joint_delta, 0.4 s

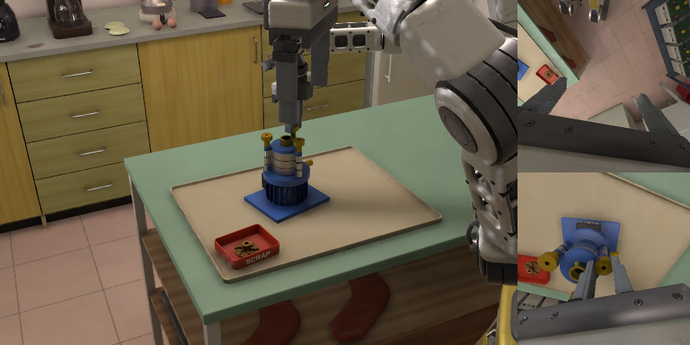R joints 106 46 -110 66 -76 87 30, 543 -360 191, 0 0 -100, -23 -97 0, 24. L joints -10 145 48 81 -34 115 -145, 321 244 530, 0 0 -100, 0 100 0, 110. Torso joints 439. Base. Camera 110 899 804, 34 -81 -49, -93 -37 -3

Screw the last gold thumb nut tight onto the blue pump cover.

R501500497500501499598486 B500500500
